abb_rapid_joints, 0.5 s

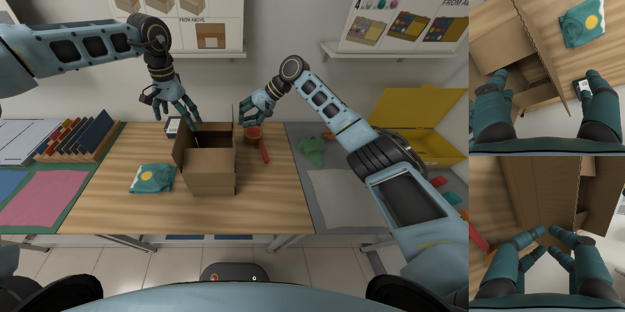R joints 72 21 -54 65 90 -83 -51, 593 -33 265, 3 61 -79, 3 79 61, 3, tips 19 -10 131, 19 10 131, -19 9 131, -19 -10 131. L joints 121 32 -117 80 -63 86 108, 539 181 314, 0 0 -100, 39 92 0, 112, tips 19 66 131, 19 -66 131, -19 -66 131, -19 66 131. Torso joints 765. Base. Head 0 52. Camera 131 0 638, 62 0 -79, 0 -100 0
T_ROB_R: MoveAbsJ [71.5,20.9,-54.1,65.0,90.2,-83.4,-50.6], vmax, fine, tool0;
T_ROB_R: g_MoveTo 3.2;
T_ROB_R: Set_thumb [19.0,-9.6,130.9];
T_ROB_R: Set_index [18.6,9.8,131.1];
T_ROB_R: Set_middle [-18.6,9.2,130.8];
T_ROB_R: Set_ring [-18.6,-10.1,130.9];
T_ROB_L: MoveAbsJ [120.7,32.0,-117.2,80.0,-63.1,85.5,107.8], vmax, fine, tool0;
T_ROB_L: g_MoveTo 111.7;
T_ROB_L: Set_thumb [19.1,65.9,130.6];
T_ROB_L: Set_index [18.6,-66.1,131.0];
T_ROB_L: Set_middle [-18.6,-66.0,131.2];
T_ROB_L: Set_ring [-18.6,66.0,131.1];
Set_torso [764.8];
Set_base [0.0,0.0,0.0];
Set_head [0.1,51.6];

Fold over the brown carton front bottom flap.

T_ROB_R: g_MoveTo 2.6;
T_ROB_R: Set_thumb [19.1,-9.4,130.8];
T_ROB_R: Set_index [18.6,10.0,131.2];
T_ROB_R: Set_middle [-18.6,9.3,130.7];
T_ROB_R: Set_ring [-18.6,-10.2,131.1];
T_ROB_L: MoveAbsJ [118.4,29.7,-113.6,78.8,-64.4,87.0,87.1], vmax, fine, tool0;
T_ROB_L: Set_thumb [19.1,66.2,130.5];
T_ROB_L: Set_index [18.6,-66.4,130.5];
T_ROB_L: Set_middle [-18.6,-65.1,131.5];
T_ROB_L: Set_ring [-18.6,65.9,130.5];
Set_base [0.0,0.2,0.0];
